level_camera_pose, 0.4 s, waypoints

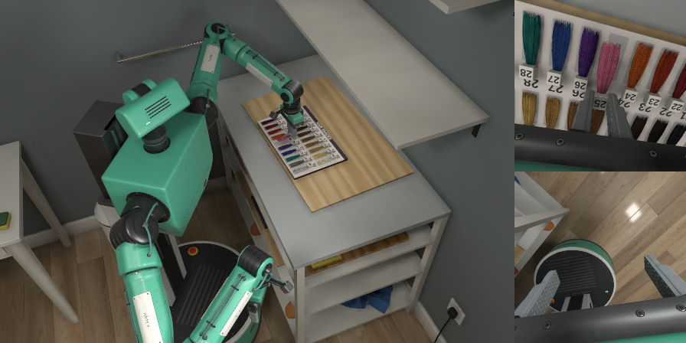R -81 1285 670, 1 100 -1, -29 -1 -96, 110. L 48 1329 1434, -1 100 -1, -45 0 89, 17. Base. Camera 1389, -5 73 68, 100 7 0
R480821418501600499471499404110 L512832609499600499455500589017 B500500500

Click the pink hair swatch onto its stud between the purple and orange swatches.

L509833609499600499461501592000
